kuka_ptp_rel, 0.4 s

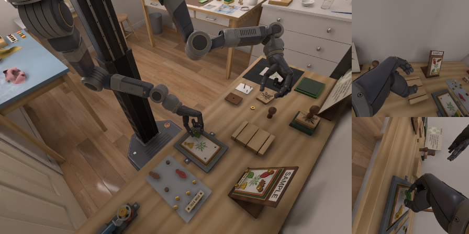R joints 39 -16 -65 86 -39 -26 -30, 438 -1 841, 61 -37 -70, 51 86 -1, 11, tips 15 28 124, 16 66 126, 7 43 68, -10 41 60, -22 40 55. L joints -6 50 71 62 14 -94 -32, 596 242 1000, 1 -80 -60, -100 -1 0, 40, tips 15 -20 124, 24 -74 126, 7 -75 126, -10 -40 66, -22 -39 60. Torso joints 702. Base. Camera 723 -316 1484, -50 39 -77, 71 70 -11

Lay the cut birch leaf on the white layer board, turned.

R: PTP_REL {A1 -1.19, A2 -1.60, A3 3.05, A4 -0.55, A5 -1.97, A6 3.73, A7 0.23}
R: GRIP(0.0)
L: GRIP(39.9)
